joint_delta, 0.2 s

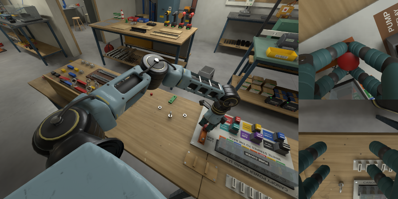R joints 61 103 -55 127 -81 91 100, 331 -401 1068, 0 0 -100, -28 96 0, 54, tips 18 -35 131, 19 35 131, -19 35 131, -19 -35 131. L joints 92 17 -110 73 -81 71 41, 537 71 932, 0 -2 -100, 98 -22 0, 0, tips 19 8 129, 19 -9 129, -19 -9 130, -19 9 130. Torso joints 755. Base. Head 46 46. Camera 109 57 1456, 48 50 -72, 72 -69 0

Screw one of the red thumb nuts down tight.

R500501500500500499499501t500499500i500501500m500500500r500499500 L494501511497496507138499t500495498i500509496m500509496r500490496
